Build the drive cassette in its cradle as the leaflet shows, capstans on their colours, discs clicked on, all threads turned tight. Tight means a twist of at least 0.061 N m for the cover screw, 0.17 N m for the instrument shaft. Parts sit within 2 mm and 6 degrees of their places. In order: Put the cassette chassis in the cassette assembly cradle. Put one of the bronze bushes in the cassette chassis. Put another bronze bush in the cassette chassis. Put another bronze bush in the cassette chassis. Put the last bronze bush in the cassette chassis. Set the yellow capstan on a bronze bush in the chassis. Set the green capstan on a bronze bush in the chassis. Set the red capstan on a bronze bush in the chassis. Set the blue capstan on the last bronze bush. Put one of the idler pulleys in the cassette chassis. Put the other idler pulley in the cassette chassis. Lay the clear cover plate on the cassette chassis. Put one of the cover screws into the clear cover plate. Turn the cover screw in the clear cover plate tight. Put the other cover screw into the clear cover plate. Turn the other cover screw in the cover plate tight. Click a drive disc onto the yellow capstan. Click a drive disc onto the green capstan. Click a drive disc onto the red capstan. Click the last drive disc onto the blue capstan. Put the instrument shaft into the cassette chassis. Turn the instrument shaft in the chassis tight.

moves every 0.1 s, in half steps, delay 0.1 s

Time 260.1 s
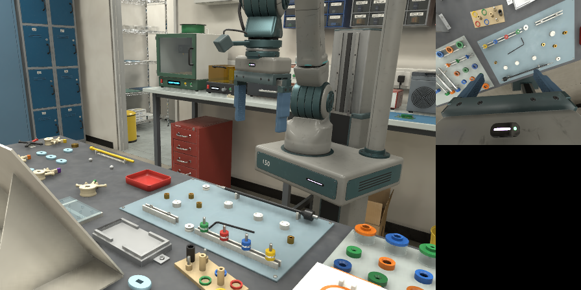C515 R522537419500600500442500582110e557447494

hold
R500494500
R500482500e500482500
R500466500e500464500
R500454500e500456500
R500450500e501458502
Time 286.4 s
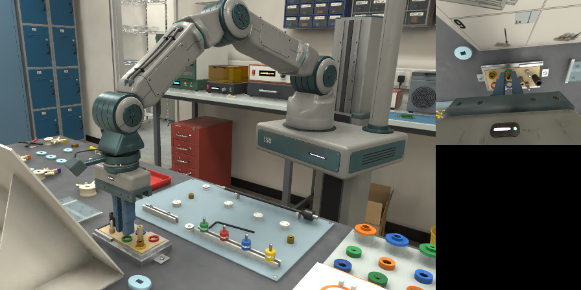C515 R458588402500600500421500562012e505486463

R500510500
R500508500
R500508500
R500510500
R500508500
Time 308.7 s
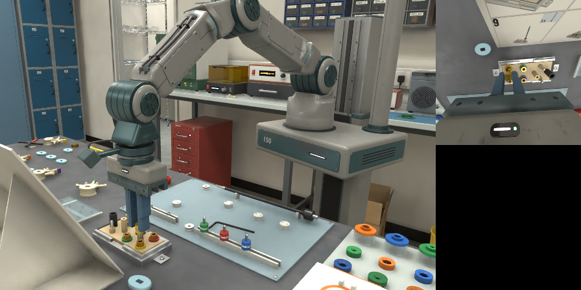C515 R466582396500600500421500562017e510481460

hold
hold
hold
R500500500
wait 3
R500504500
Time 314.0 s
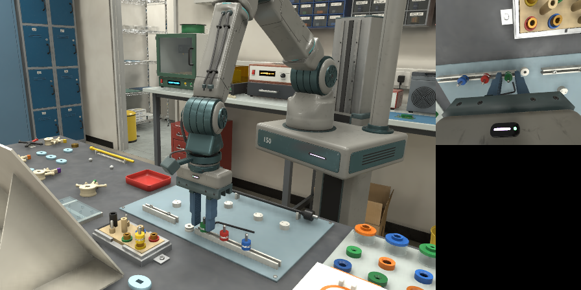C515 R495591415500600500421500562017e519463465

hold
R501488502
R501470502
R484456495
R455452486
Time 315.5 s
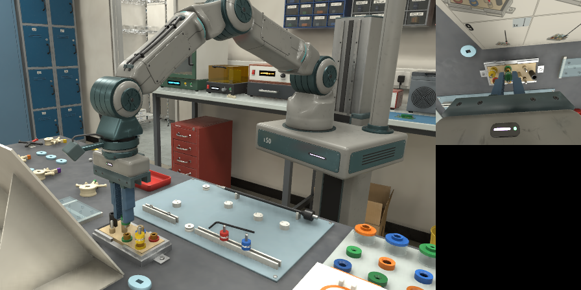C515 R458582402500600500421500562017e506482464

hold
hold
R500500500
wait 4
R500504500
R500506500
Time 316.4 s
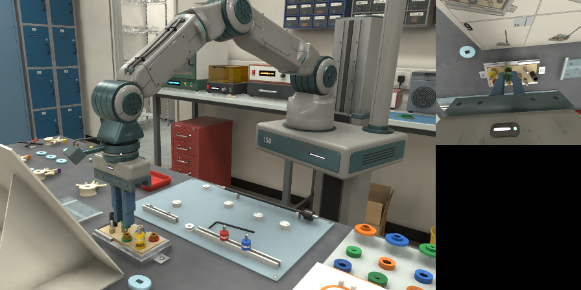C515 R458583402500600500421500562017e506483464

R500508500
R500508500
R500508500
R500508500
R500508500
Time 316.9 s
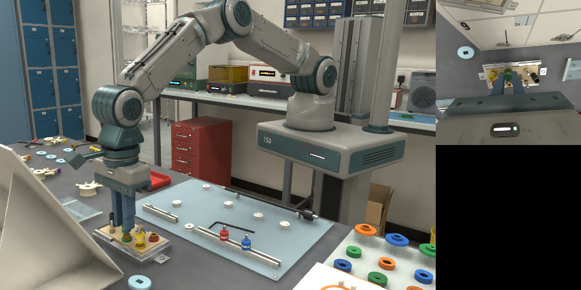C515 R458585402500600500421500562017e506484463

R500510500
R501510502
R501506502
hold
hold
R500502500500500500513
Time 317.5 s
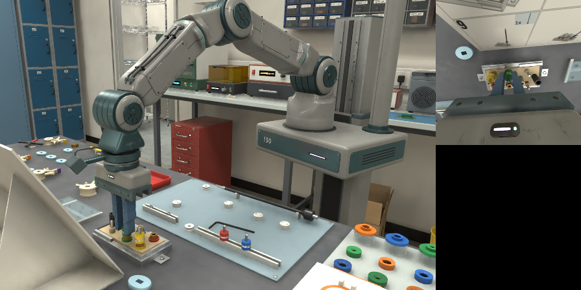C515 R458587402500600500421500562017e505485463

hold
hold
hold
R500488500
R500468500
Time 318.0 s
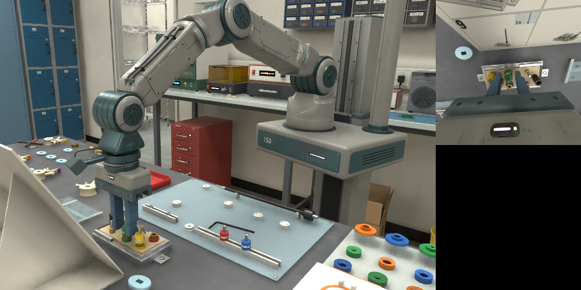C515 R458587402500600500421500562030e505485463

R523458503
R559462508
R591476511
R604490513e540434510
R608502512
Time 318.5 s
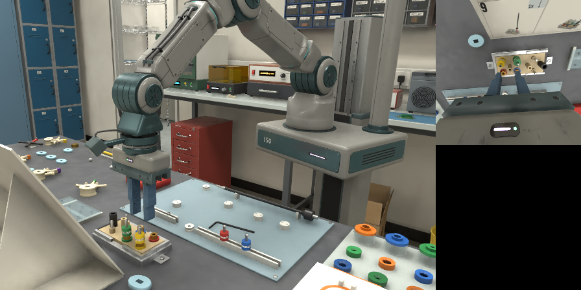C515 R469579403499600500421500562030e511472465

R606504513
R606504513
R604506513
R584510510
R556514505
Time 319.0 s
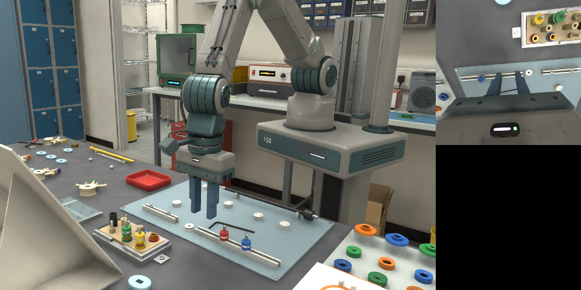C515 R499580407499600500421500562030e524459465

R530512504
R513506502
hold
hold
hold
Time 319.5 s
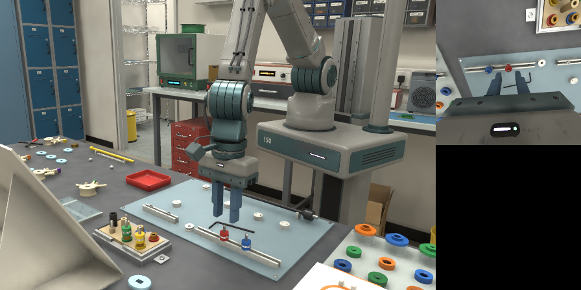C515 R507582408500600500421500562030e528458463

hold
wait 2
R498516501
R498534501
R500542500
R500536500
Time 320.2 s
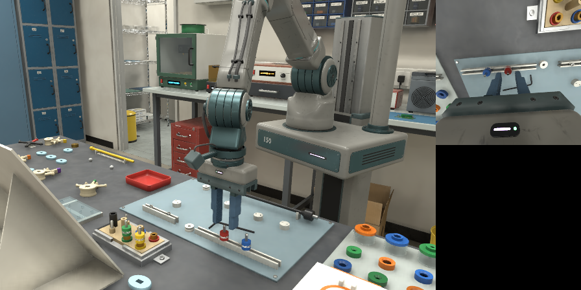C515 R507587408500600500421500562030e527460462

R499520503
hold
R500500500
hold
hold
R500500500500500500470
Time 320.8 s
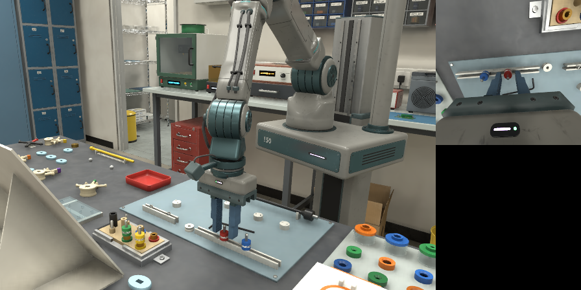C515 R507591408500600500421500562030e526463460

hold
hold
hold
R500496500
R500478500
R493458499
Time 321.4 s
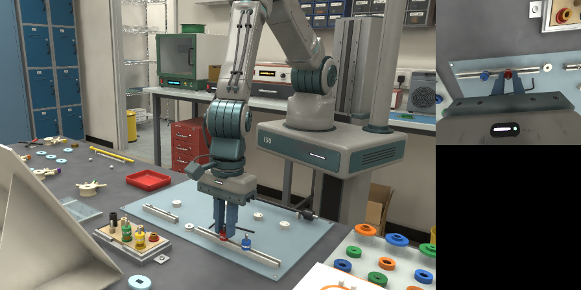C515 R507591408500600500421500562017e526463460

R461452497
R427458493
R405472490
R396484487
R396494487
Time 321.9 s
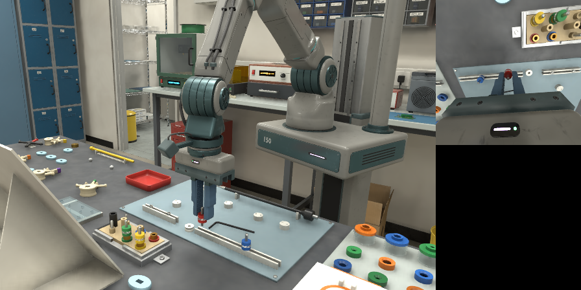C515 R493580406500600500421500562017e521462465

R404500488
R434512493
R467522498
R487516498
R497506499
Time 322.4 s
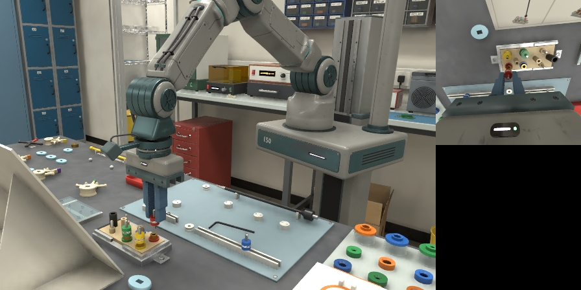C515 R472582404500600500421500562017e512472465

hold
hold
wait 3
R500500500
R500504500
R500506500
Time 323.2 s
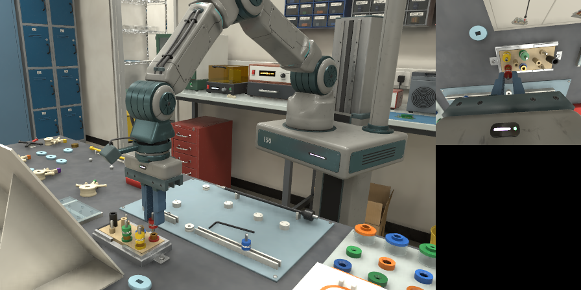C515 R472583404500600500421500562017e511473464

R500508500
R500508500
R500508500
R500508500
R501508502
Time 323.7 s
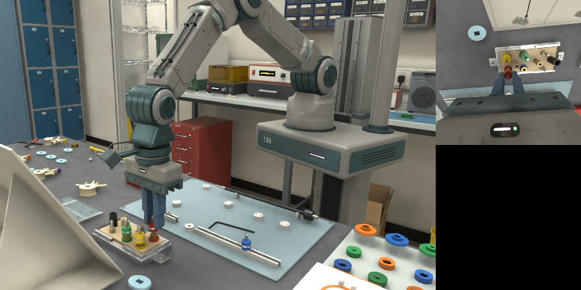C515 R472585404500600500421500562017e511474464

R500510500
R500508500
R500506500
hold
hold
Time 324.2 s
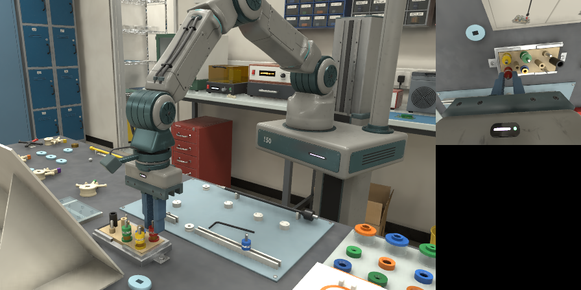C515 R472587404500600500421500562017e511475463

R500502500500500500513
hold
hold
hold
R500488500
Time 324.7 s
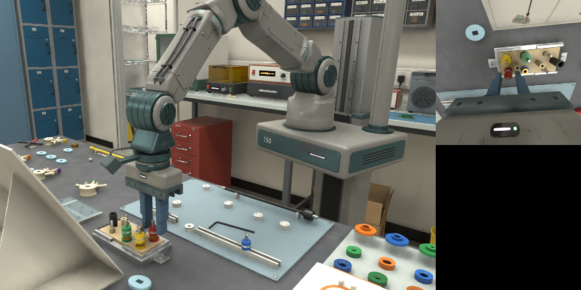C515 R472587404500600500421500562030e511475463

R500470500
R518456499
R549456498
R578468492
R595490490e539462496
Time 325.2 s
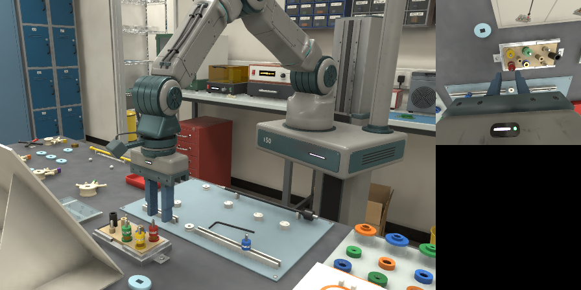C515 R477579404500600500421500562030e514469465

R603504490
R605508491
R603508490
R598508491
R578512492
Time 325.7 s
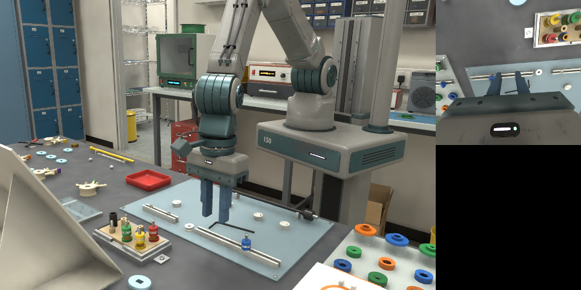C515 R504579401499600500421500562030e527460461

R553516496
R529514498
hold
hold
hold
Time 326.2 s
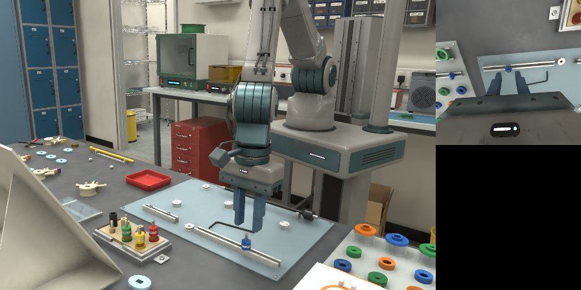C515 R517582400499600500421500562030e533459458

hold
hold
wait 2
R500518500
R501536502
R500542500
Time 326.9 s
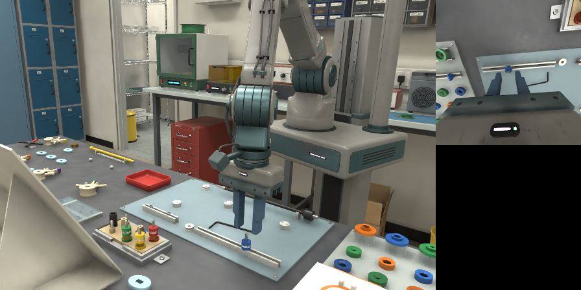C515 R517585400500600500421500562030e532460458

R498536501
R498520501
R501506502
R501500502
hold
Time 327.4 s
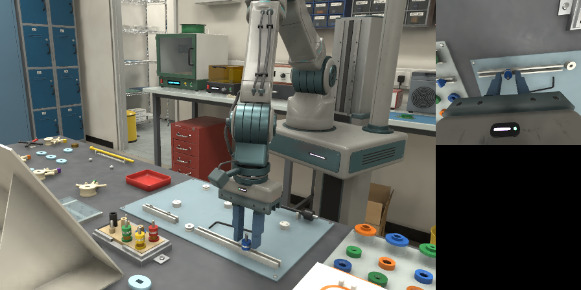C515 R517591400500600500421500562030e531464454

hold
R500500500500500500470
hold
hold
hold
R500488500
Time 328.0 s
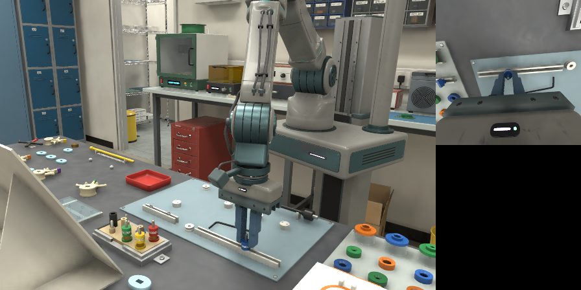C515 R517591400500600500421500562017e531464454

R500470500
R481456504
R449452511
R420460517
R405476519
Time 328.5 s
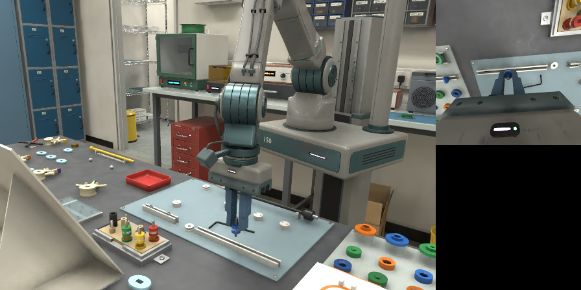C515 R510582401499600500421500562017e530460459

R398486519
R396488520
R397488521
R397488521
R401494519
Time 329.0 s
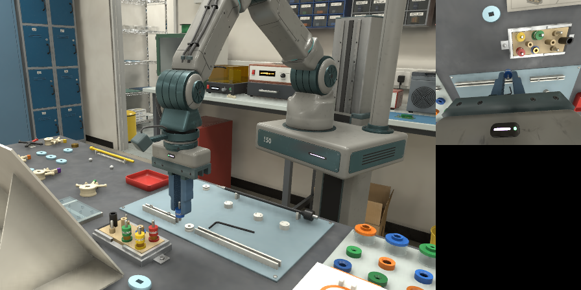C515 R482577407500600500421500562017e518463466

R407504518
R430518514
R464532506
R489528501
R500514500
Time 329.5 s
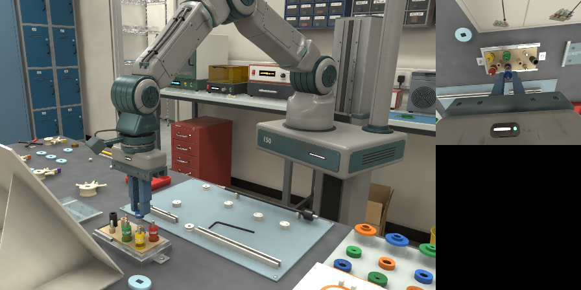C515 R464582410500600500421500562017e508473469

hold
hold
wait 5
R502504499
R502506499
R500508500
